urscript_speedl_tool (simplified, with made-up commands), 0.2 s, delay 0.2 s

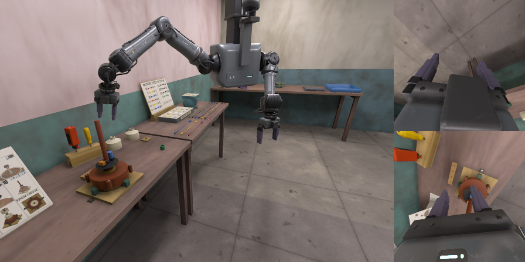R -443 256 846, -25 97 7, 96 24 11, 52. L 368 426 894, 0 100 0, -93 0 -37, 94. Base. Camera 1374, -1 38 93, 100 3 0

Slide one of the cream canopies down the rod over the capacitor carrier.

right: speedl(in_tool([0.179, 0.061, 0.114, 0.36, 0.24, -0.56]), a=5)
right: rq_move(113)
left: speedl(in_tool([0.000, 0.000, 0.000, 0.00, 0.00, 0.00]), a=5)
left: rq_move(0)
set_base([0.000, 0.000, 0.00])
